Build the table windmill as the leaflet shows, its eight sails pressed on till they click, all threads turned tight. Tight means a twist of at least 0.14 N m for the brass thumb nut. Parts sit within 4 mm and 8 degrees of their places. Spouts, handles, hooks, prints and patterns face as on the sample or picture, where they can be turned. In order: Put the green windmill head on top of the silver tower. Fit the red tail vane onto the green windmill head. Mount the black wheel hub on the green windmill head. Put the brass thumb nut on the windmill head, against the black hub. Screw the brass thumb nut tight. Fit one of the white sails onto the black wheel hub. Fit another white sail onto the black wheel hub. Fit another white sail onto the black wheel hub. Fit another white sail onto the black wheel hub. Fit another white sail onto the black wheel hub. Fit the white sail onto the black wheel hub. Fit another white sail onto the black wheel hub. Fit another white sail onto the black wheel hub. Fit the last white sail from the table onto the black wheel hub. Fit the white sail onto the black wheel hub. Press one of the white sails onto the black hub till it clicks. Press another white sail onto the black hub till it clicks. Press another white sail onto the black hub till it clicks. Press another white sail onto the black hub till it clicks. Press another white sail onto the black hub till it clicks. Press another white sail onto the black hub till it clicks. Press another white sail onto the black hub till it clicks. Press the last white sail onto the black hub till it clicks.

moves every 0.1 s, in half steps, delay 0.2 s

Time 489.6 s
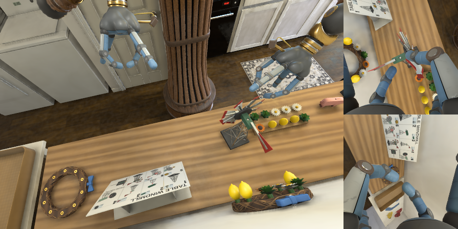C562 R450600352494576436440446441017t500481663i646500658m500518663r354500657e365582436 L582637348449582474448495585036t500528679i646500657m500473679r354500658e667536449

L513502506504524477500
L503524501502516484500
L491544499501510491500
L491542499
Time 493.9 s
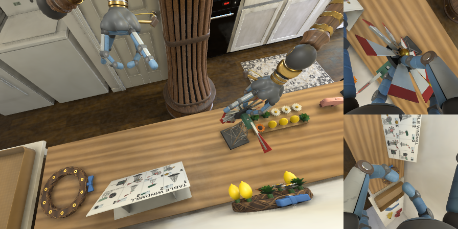C562 R451600352494576436440446441017t500481663i646500658m500518663r354500657e365582435 L576669345466593485468503595011t500514675i630500670m500483677r370500670e653550429

Lt500473480i495500503m500544463r504500502
Lt500490494i501500499m500517490r499500500
Lt500501500i505500497m500500501r496500498
Lt500501500m500499500
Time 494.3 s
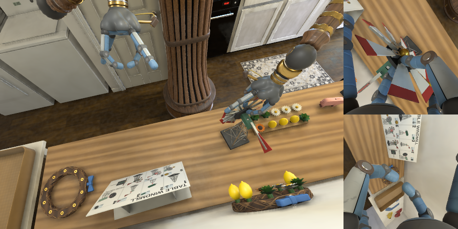C562 R451600352494576436440446441017t500481663i646500658m500518663r354500657e365582435 L576669344466593485468503595012t500514675i622500674m500483677r377500674e653550429

Lt500501499m500499499r499500499
Lt500501499m500499498
Lt500506500i504500497m500495499r496500497
Lt500510502i511500492m500493500r489500492
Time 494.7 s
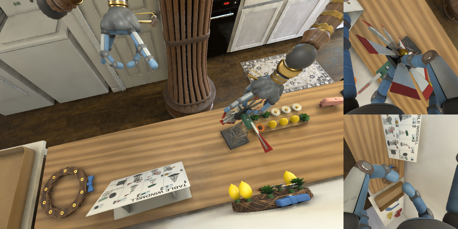C562 R451600352494576436440446441017t500481663i646500658m500518663r354500657e365582435 L576668345465593486468503595018t500516676i627500671m500479678r373500672e653550429

Li514500490m500492501r487500490
L502498504t500505502i513500491m500496501r487500490
Lt500503502i508500493r491500493
Li505500496
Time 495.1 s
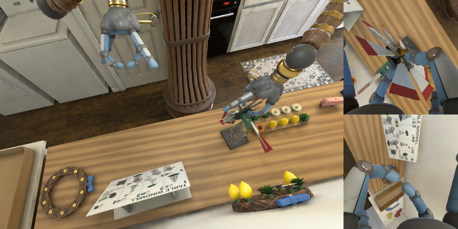C562 R451600352494576436440446441017t500481663i646500658m500518663r354500657e365582435 L576668345465593486468503595034t500526677i639500663m500472678r362500664e653550429

Lr497500498
L499498503502500495500
L496496500506498487500
L488494498506498478500
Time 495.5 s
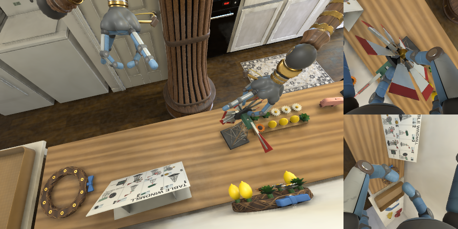C562 R451600352494576436440446441017t500481663i646500658m500518663r354500657e365582435 L576668345466593486468503595037t500528679i646500658m500472679r354500658e653550429

L487494499510500470500r499500498e430478455
L484494498511500468500e427492454
L484496498512500465500r497500497e425506453
L488498496512498465500e423514454
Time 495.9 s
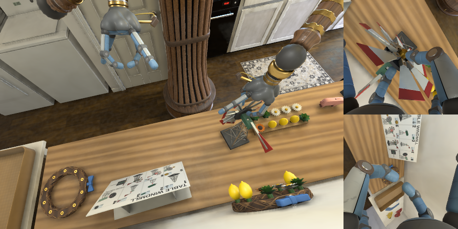C562 R451600352494576436440446441017t500481663i646500658m500518663r354500657e365582435 L574668344483598492468502595037t500528679i646500658m500472679r357500660e642544423

L486500497512498465500r495500496e417514456
L486500497512500465500r495500496e414522457
L484500498511500463500r497500497e418534462
L485502500510498466500r500500499
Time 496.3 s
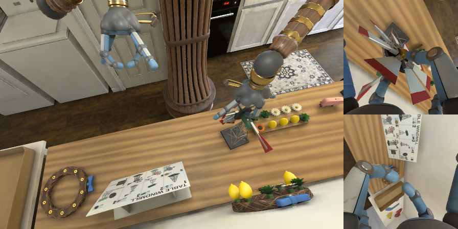C562 R451600352494576436440446441017t500481663i646500658m500518663r354500657e365582435 L571668343508600501468502595037t500528679i646500658m500472679r355500659e627545414

L487502499511500468500r499500499e414536468
L491504499508500473500r497500497e429542475
L494502500505500481500r497500497e453538485
Lr496500496
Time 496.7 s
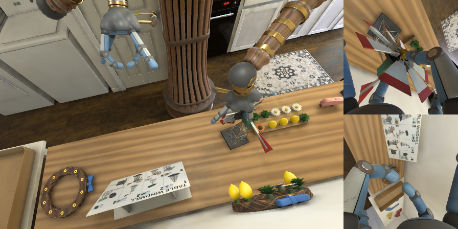C562 R451600352494576436440446441017t500481663i646500658m500518663r354500657e366582435 L569668343532594509468502595037t500528679i646500658m500472679r357500660e610551406

hold
hold
hold
L499500503t500497500m500502501r497500497
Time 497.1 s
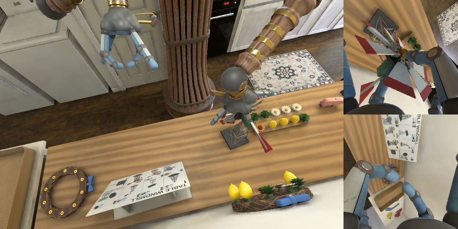C562 R451600352494576436440446441017t500481663i646500658m500518663r354500657e366582435 L568668343537592510468502595037t500528679i646500658m500472679r357500660e605554405

L498500501502498499500t500491500m500508501
L501500502t500487500m500512500
Lt500493499m500508499
Lt500488493i498500501m500519490r498500498
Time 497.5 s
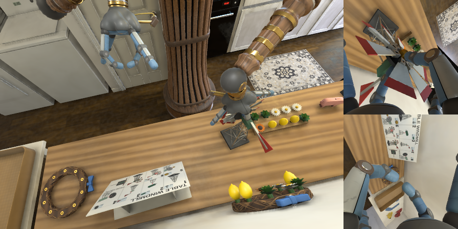C562 R451600352494576436440446441017t500481663i646500658m500518663r354500657e366582435 L568669342538592511467502594028t500523679i646500658m500476680r358500661e604555404

L503498503498500501500t500476483i495500504m500536473r501500501
L504498505496500506500t500465472i493500506m500550454r504500504
L507494506494500513500t500462468i492500506m500554446r507500505
L512492508494500522500i492500506r508500506
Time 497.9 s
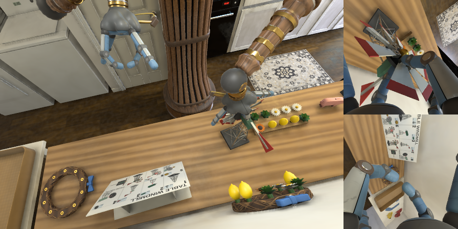C562 R451600352494576436440446441017t500481663i646500658m500518663r354500657e366582435 L568669342537592511467502594013t500515677i642500661m500482678r360500663e604555404

L515492511490500530500t500465470i492500506r508500506
L517492510488500535500i492500505r508500505e591494532
L517494510489502537500t500466471i492500505r506500504e590500537
L517494510489502537500i492500505m499553447
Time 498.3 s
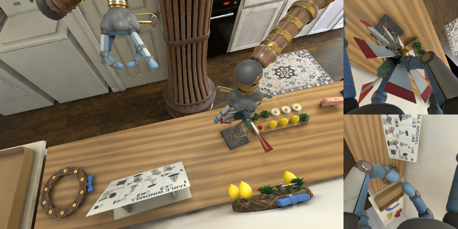C562 R451600352494576436440446441017t500481663i646500658m500518663r354500657e366582435 L570668343521598504467503594011t500513675i633500668m501483677r368500669e617553408

L515496511488500535500i492500505r504500502
L517498510488500535500i492500504r503500502
L517498510489500537500
L517498510489502537500r503500501e577544551
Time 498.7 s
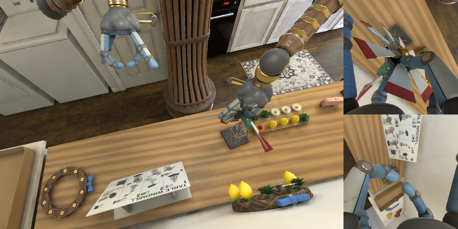C562 R451600352494576436440446441017t500481663i646500658m500518663r354500657e365582435 L573668344495600495467503594011t500513675i623500674m500483677r375500673e637553418

L516500508490502534500i496500501r501500500e568552550
L514500507492500527500e551550540
L509500507494500517500m500553446r503500501
L505498507497500510500
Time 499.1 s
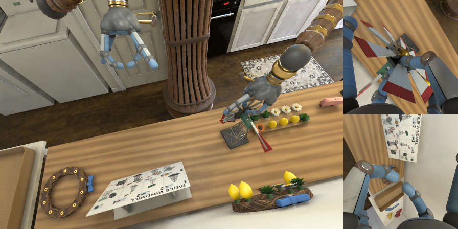C562 R451600352494576436440446441017t500481663i646500658m500518663r354500657e365582435 L575668345471595488467502595011t500513675i617500676m500483677r377500674e654561429

L502498504t500466472r505500502
Lr505500502
hold
hold
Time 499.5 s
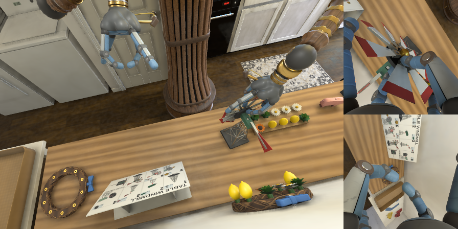C562 R451600352494576436440446441017t500481663i646500658m500518663r354500657e365582435 L576669345465593486467502594011t500513675i615500677m500483677r381500676e659566433

Lt500476483m499540468
Lt500494497m500511495r499500500
Lt500501500m500499500
Lt500501500
Lt500501499m500499499
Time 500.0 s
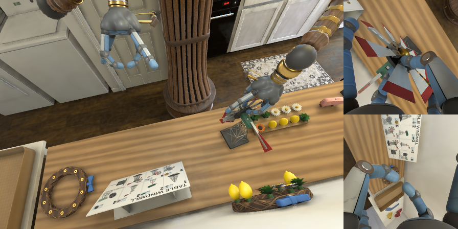C562 R451600352494576436440446441017t500481663i646500658m500518663r354500657e365582435 L576669345465593486467502594012t500514676i615500677m500482678r384500677e659566433

Lt500501499m500499499
Lt500507500i510500495m500494500r490500495
Lt500511501i520500489m500492500r483500490
Lt500510502m500494501r479500487
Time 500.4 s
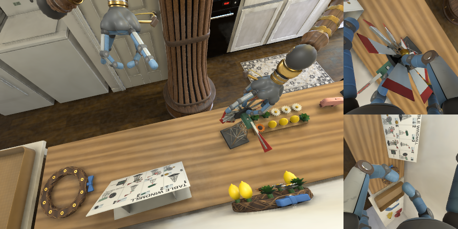C562 R451600352494576436440446441017t500481663i646500658m500518663r354500657e365582435 L576669345465593486467502594018t500517676i615500677m500480678r383500677e659566433

Lt500505502i519500488r484500489
Li513500491r488500490
Li509500493r492500494
L502498504499500498500i504500496
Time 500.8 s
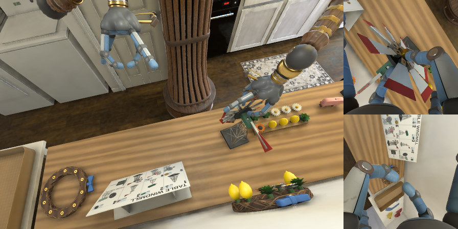C562 R451600352494576436440446441017t500481663i646500658m500518663r354500657e365582435 L576669345465593486467502594035t500528678i636500665m500473678r362500665e659566433

L499496503501500493500
L494496500505500485500i504500497r499500499
L488496498508500477500i503500497
L484496498510500470500i504500496
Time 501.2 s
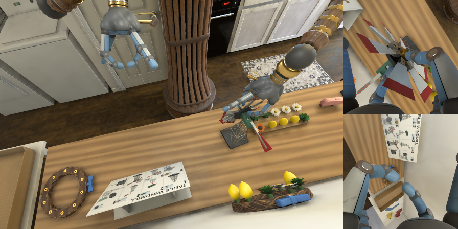C562 R451600352494576436440446441017t500481663i646500658m500518663r354500657e365582435 L576668345467593486467502594036t500528679i642500661m500473679r355500658e658564432

L483494496512498465500e416460441
L484494498512498465500i501500499e407464441
L486496497512500465500e407476447
L486498497512500465500e401488447
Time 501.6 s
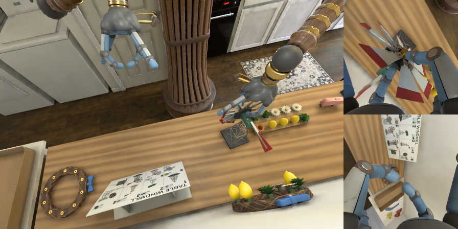C562 R451600352494576436440446441017t500481663i646500658m500518663r354500657e365582435 L573668344487599493467502594036t500528679i646500657m500473679r355500658e645556422

L487500499512498465500e401500452
L486500497510498466500e400508456
L486502497511500468500e397514460
L487502499511500469500
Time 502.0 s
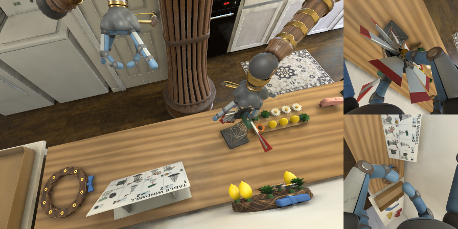C562 R451600352494576436440446441017t500481663i646500658m500518663r354500657e366582435 L571668343513599502467502594036t500528679i646500657m500473679r355500658e625552412

L489502500507500475500
L494500502504500483500
L501500502
L503500503501500497500
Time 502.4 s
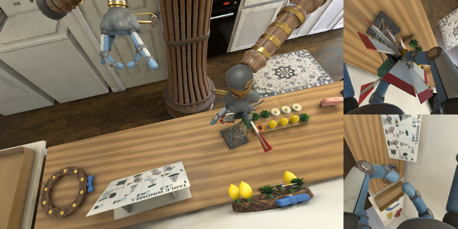C562 R451600352494577436440446441017t500481663i646500658m500518663r354500657e366582435 L568668342534594510467502594036t500528679i646500657m500473679r355500658e607554405

hold
hold
L502500504500502500500t500497500m500503500
L502500506501502497500t500491500m500509500
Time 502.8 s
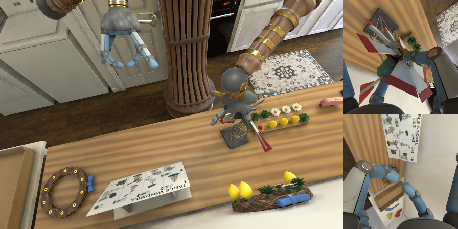C562 R451600352494576436440446441017t500481663i646500658m500518663r354500657e366582435 L568669342537592511467502594036t500528679i646500657m500473679r355500658e604555405

Lt500488500m500512500
Lt500493500m500506500
Lt500489494i497500503m500517491r503500502
L502498504499500503500t500477483i493500506m500535473r506500505
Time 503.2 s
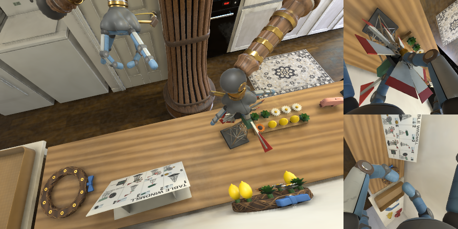C562 R451600352494576436440446441017t500481663i646500658m500518663r354500657e366582435 L568669343538592511468502595021t500520679i646500657m500479679r355500658e604555404

L504498505499500507500t500465472i492500506m500549455r508500506
L507496506495500515500t500462467i492500506m500553446r508500506
L511492506492500523500t500463468i492500506m500552447r508500506e556488516
L515492509490500530500t500464470i492500505m500552448r508500505e575484526
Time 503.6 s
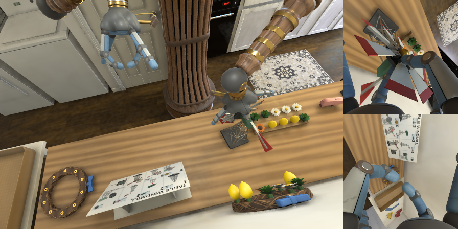C562 R451600352494577436440446441017t500481663i646500658m500518663r354500657e366582435 L569669343536592511468502595013t500515677i640500662m500483677r360500662e605555405

L517492510488500535500t500465471i492500505r508500505
L517494510488500535500i492500505r508500505
L517494510489500537500i492500505r507500504
L516496508489500537500i492500505r507500504
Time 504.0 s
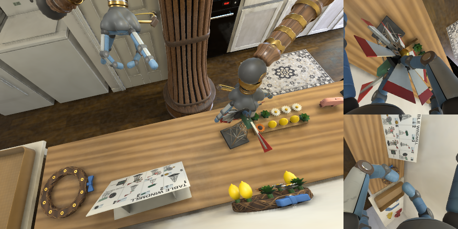C562 R451600352494576436440446441017t500481663i646500658m500518663r354500657e366582435 L571668343517598504468502595011t500514676i630500669m500483677r370500668e622551410

L517498510488500535500i491500504r507500504e586528547
L517498510488498535500i492500504m500552447e580532549
L516500508489498537500r505500503e577548551
L517500510488500535500r505500503e574556554
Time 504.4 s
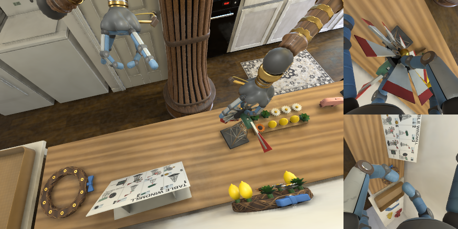C562 R451600352494576436440446441017t500481663i646500658m500518663r354500657e365582435 L573668344492599495467502594011t500514676i621500674m500483677r378500673e642554420

L513500510490500528500e554548543
L509500507495500519500e534538530
L504498505497500510500e517530515
hold
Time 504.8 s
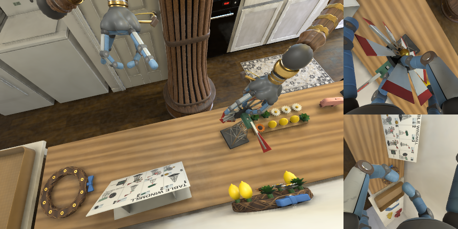C562 R451600352494576436440446441017t500481663i646500658m500518663r354500657e365582435 L575669345469594486466502594011t500514675i616500677m501483677r384500677e657563432

hold
hold
hold
Lt500478485m500537472
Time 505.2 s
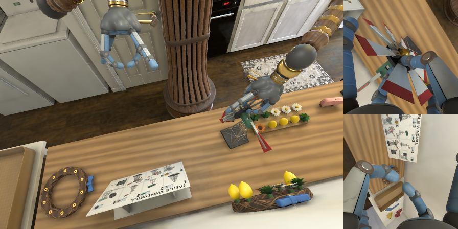C562 R451600352494576436440446441017t500481663i646500658m500518663r354500657e365582435 L576669345465592485466502594011t500514676i616500677m500483677r384500677e660566434

Lt500496498m500507497
Lt500501500m500499500
L502496504t500501500m500499500
Lt500501499m500499499
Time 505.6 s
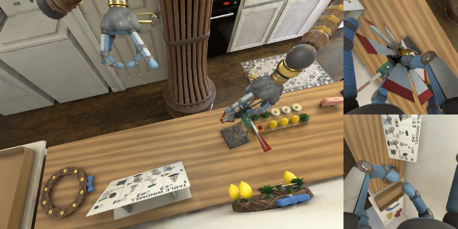C562 R451600352494576436440446441017t500481663i646500658m500518663r354500657e365582435 L576669345465592485466502594014t500515677i616500677m500483678r384500677e660566434

Lt500501499m500499499
Lt500507500i510500495m500493500r490500495
Lt500511501i519500490m500491500r483500491
Lt500509502i520500488m500493501r481500489
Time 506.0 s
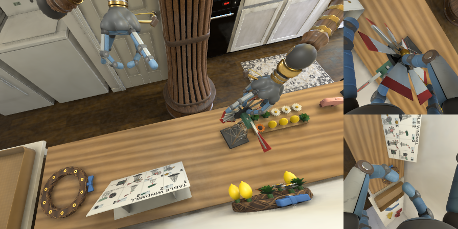C562 R451600352494576436440446441017t500481663i646500658m500518663r354500657e365582435 L576669345465592485466502594018t500518676i616500677m500480678r384500677e660566434

Li515500490r484500489
Li510500492r487500490
Lt500500501i509500492r490500492
L501498502499500498500i507500494r493500494
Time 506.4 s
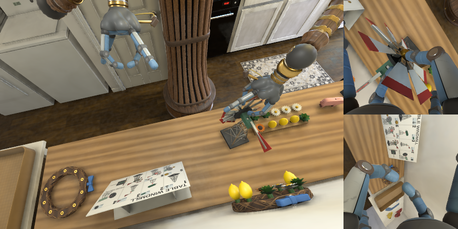C562 R451600352494576436440446441017t500481663i646500658m500518663r354500657e365582435 L576669345465592485466502594036t500528678i638500665m500472678r363500665e660566434

L499498503503500492500
L494496500507500484500r498500498
L488496498508500477500e444462453
L486496497511500469500
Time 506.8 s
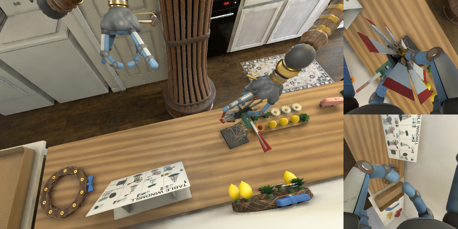C562 R451600352494576436440446441017t500481663i646500658m500518663r354500657e365582435 L576668345468594487466502594036t500528679i646500658m500472678r355500658e658564433

L486494497512500465500
L484494498512500465500
L486496497512500465500
L486498497512500465500e401488447
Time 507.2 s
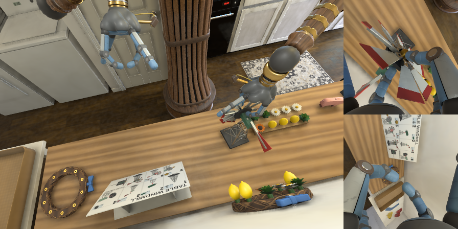C562 R451600352494576436440446441017t500481663i646500658m500518663r354500657e365582435 L573668344490599495466502594036t500528679i646500658m500472678r354500658e645555422

L486500497512498465500e399494453
L486500497512498467500e395506454
L486502497512500467500
L487502499510500470500
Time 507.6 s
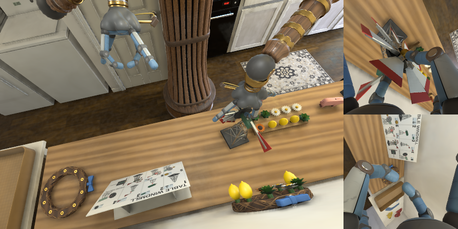C562 R451600352494576436440446441017t500481663i646500658m500518663r354500657e366582435 L571668343516599504466501594036t500528679i646500658m500472678r354500657e625552412

L491502499507500475500
L496500502505500485500
L499500503501500493500
hold
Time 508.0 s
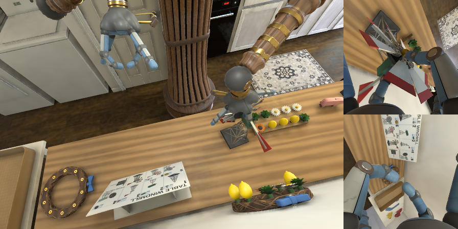C562 R451600352494577436440446441017t500481663i646500658m500518663r354500657e366582435 L568668342535593511466501594036t500528679i646500658m500472678r354500657e607554405

L503500503
hold
hold
L500498504502504495500t500498500m500501500
